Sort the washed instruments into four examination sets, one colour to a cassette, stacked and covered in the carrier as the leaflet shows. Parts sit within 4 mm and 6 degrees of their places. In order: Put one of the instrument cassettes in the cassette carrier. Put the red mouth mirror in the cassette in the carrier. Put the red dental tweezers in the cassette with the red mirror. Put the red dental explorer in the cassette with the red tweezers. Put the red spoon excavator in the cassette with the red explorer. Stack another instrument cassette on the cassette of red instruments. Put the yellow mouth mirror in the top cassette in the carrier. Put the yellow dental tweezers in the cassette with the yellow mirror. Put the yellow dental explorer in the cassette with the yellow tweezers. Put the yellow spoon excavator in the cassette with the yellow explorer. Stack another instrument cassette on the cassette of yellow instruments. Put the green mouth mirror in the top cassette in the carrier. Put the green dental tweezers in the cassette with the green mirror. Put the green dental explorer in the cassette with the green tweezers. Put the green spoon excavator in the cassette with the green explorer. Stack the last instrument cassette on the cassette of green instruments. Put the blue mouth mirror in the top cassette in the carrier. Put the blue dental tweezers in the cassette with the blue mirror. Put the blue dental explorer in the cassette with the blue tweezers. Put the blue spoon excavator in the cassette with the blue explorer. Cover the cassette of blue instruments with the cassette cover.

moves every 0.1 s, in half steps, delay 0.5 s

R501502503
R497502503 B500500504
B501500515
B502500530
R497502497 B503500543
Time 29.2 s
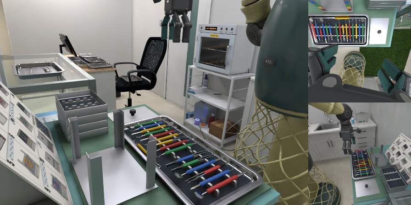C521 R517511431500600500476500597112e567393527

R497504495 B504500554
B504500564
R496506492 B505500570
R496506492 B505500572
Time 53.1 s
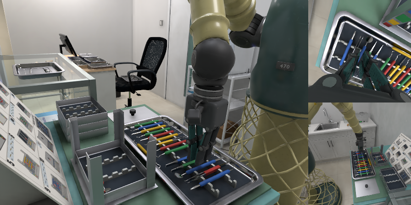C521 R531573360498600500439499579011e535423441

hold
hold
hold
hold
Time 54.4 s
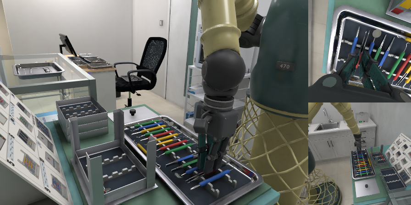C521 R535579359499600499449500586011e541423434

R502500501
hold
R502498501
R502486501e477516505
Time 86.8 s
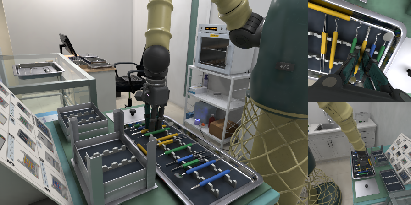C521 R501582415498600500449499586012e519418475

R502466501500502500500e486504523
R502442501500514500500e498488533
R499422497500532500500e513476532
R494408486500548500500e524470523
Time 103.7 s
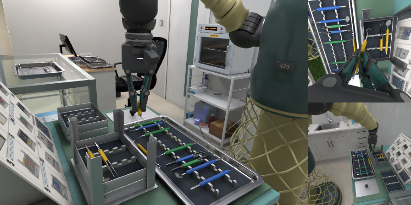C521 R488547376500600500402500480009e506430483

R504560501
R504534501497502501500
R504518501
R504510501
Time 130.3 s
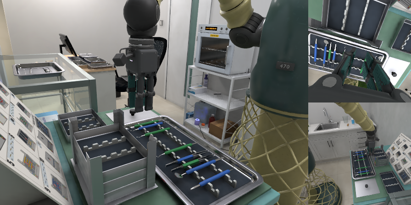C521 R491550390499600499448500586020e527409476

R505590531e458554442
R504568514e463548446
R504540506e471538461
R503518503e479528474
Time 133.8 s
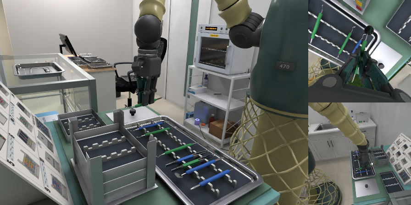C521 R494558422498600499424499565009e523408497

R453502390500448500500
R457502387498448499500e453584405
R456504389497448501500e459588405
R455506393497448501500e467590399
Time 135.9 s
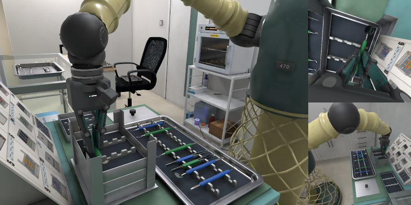C521 R465563356500600499414499449009e502451462

R502526501
R502518501
R501508503
R503502503500500500510
R501502503502500501503
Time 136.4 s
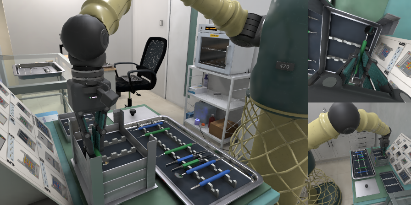C521 R465564356499600499414499449009e501451462

R502498501
R502484501
R507468504500502500500
R525458514500514500500
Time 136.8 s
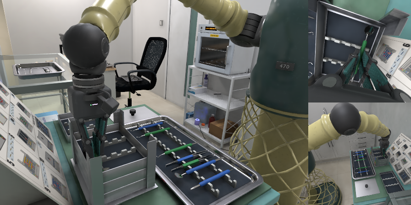C521 R465567356499600499414499449010e501453461

R549458524500528500504e511474506
R577472535498544499500
R597490546500558500500
R605498545500564500500
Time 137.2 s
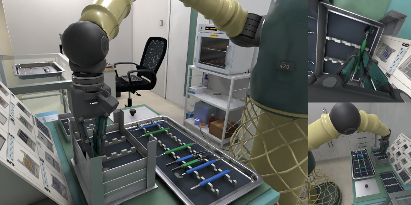C521 R465566356499600500414499449012e502452461

R610498536500564500500e543452476
R614500524501564498500
R617502517501564498495
R618504505501564498500
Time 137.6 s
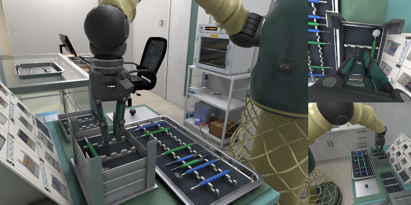C521 R478559362499600499404499472016e505441466

R616510498501564498500
R597530498501566498500e564492418
R577548497500564500500e552510416
R549564499500556500500
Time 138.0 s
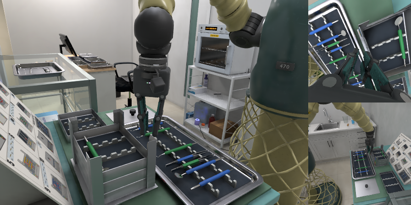C521 R501559369498600499402499521016e517425465

R529566501501548498500
R514552502501532498500
R506534502500518500500
R501518503
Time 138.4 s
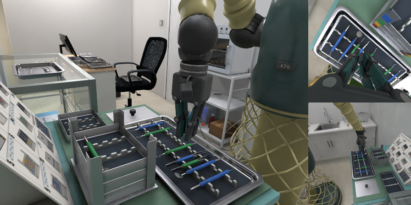C521 R524563369498600499424499565011e536413452

R503510503
hold
R502502501
hold
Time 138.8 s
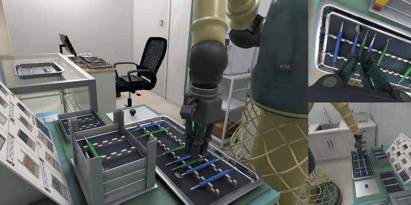C521 R529575369499600500447499585011e545416439

hold
hold
hold
hold
R502514501498500499500
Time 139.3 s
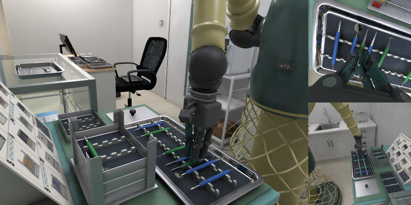C521 R529577369498600500448499586011e545418436

R502526501
R502526501
R502516501
R503508503
R501502503498502499495
hold
R501502503500500500500
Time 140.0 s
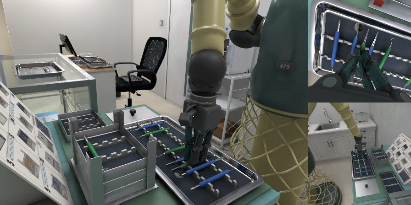C521 R529580369499600500448500586011e544420435

hold
R502500501
R502486501
R501468503500502500500
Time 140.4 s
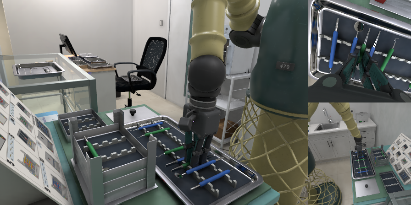C521 R529582369499600499449500586011e544421434

R501446503500514500500
R502428501500530500500e507476523
R494412498500546500500e515468526
R482406498500556500500e522468524
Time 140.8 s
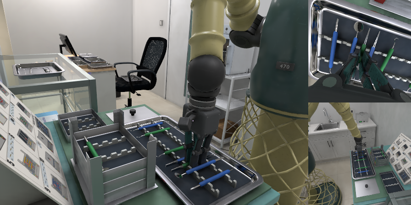C521 R529582369499600499449500586009e544421434

R464414495500560500500e518478514
R449430494500562500500e508494502
R430448490500564500500e495510488
R416464488500564500500e485526474
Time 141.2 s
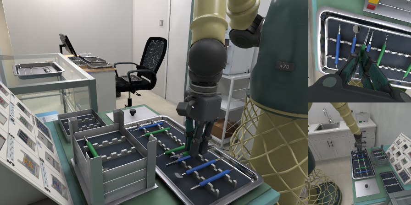C521 R529571369499600499459500591009e548414439

R402480485500562500500e472542464
R388492483500562500500e460556455
R382500483500562500500e453566449
R381504485499562502500e452572447
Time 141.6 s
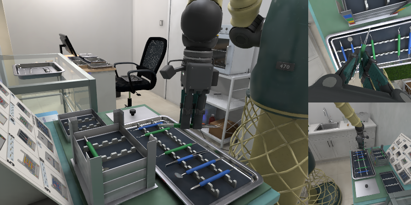C521 R522552367499600499503501600009e555404446

R391516486501562503500e453580443
R408530487501558503500
R435552492499536502500
R461568496499514502500
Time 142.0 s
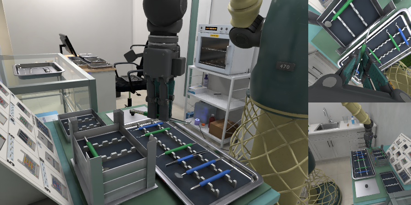C521 R500547364499600500549501587009e553408442

R483558501
R497538501
R504518501
R506510502
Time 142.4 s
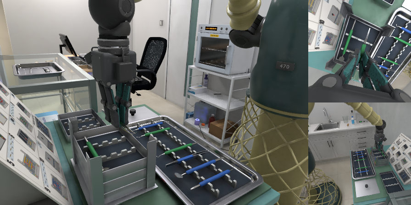C521 R476549360500600501583500556009e546419434

hold
hold
hold
hold
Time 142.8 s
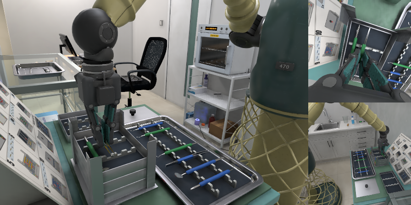C521 R470561359500600501586500551009e541428429

hold
hold
hold
R502514501497500501500
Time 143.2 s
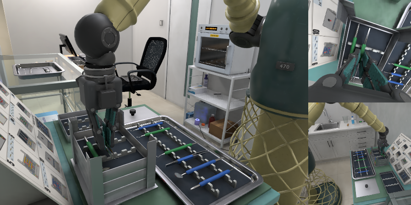C521 R471562359499600501586500551009e541428429

R500524500
R499526502498498499500
R499518502
hold
R504502501500500500503
hold
R502498501
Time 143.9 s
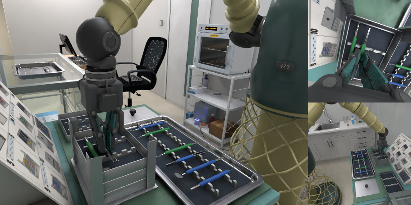C521 R471565359499600500586501551009e540430428

R501484503
R505468504500498500500
R522458511500486500500
R543458522500472500500
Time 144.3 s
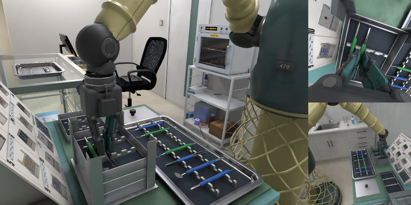C521 R471567359499600499585501552012e539431428

R567474534500456500500e498472531
R585490542500442500500
R590498546500436500500
R592500547500436500500
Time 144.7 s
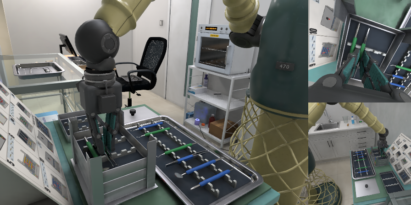C521 R471564360499600499585501552012e540429429

R592500547500436500500
R590500546501436498500e486488531
R583508542503436499500e479498527
R574520539502436501500
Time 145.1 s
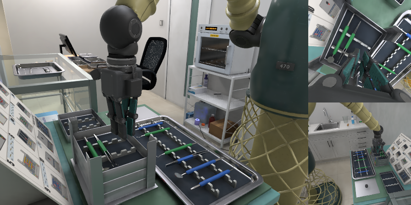C521 R484558366499600499565501576012e543418438

R562536530500436500500
R550548522501438498500
R534560517501444498500
R520562511501452498500
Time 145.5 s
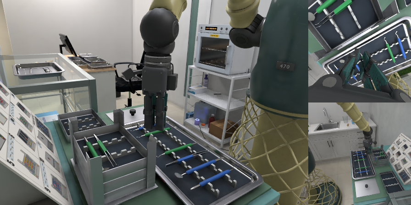C521 R504558376499600499521502598012e546408448

R510548507500468500500
R505532504500484500500
R504516501500494500500
R502510501
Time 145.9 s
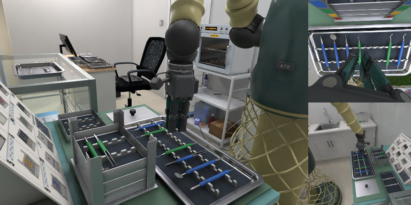C521 R517565383499600499473501596012e544408451

hold
hold
hold
hold
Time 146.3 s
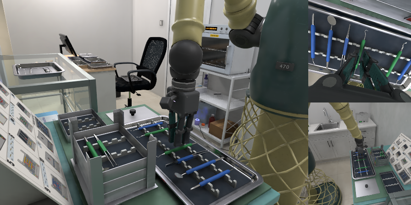C521 R520576384500600499449500586012e538414448

hold
hold
hold
R503514503499500502500
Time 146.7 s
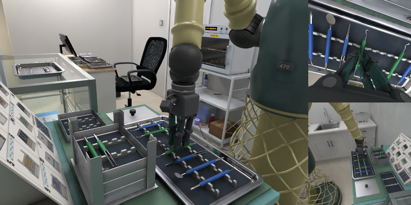C521 R520577384500600499449500586012e538415447

R503524503e480534477
R504526501e478536478
R502518501e478532482
R501510503e481526488
R502502501499498502494e482522492
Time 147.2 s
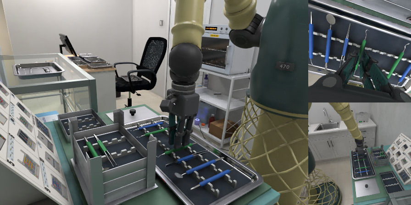C521 R520577384500600499449500586012e538415447

Re483520494
R502500501500500500500
R501500503
R501498503
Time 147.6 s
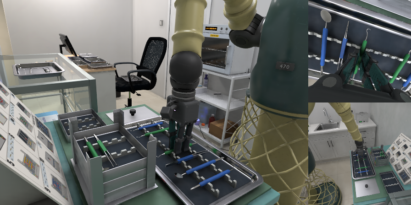C521 R520582384499600499449500586012e538418444

R501486503
R502470501500498500500
R502450501500486500500
R500434500500470500500
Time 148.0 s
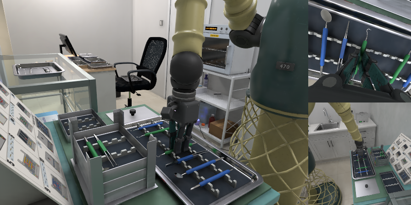C521 R520582384499600499448500586009e538418444

R494420498500454500500
R487414496500444500500
R476420490500438500500e440516569
R466432483500436500500e431532558
